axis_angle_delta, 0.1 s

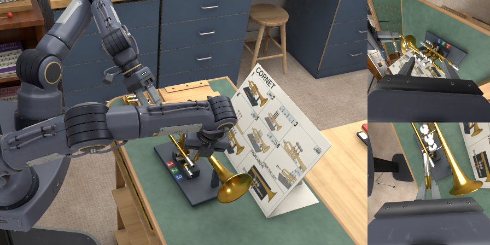R 573 -56 214, -19 29 -94, 97 17 -14, 12. L 435 112 229, 57 -41 -71, -47 55 -69, 71. Base. Camera 542 -982 1130, -1 76 -65, 99 7 7

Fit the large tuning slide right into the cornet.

right position: 3.3 -1.9 -3.1; rotation: -0.35 -0.54 0.76 17.2; gripper: 0.0
left position: 0.0 0.0 0.0
base: 0.0 0.0 0.0
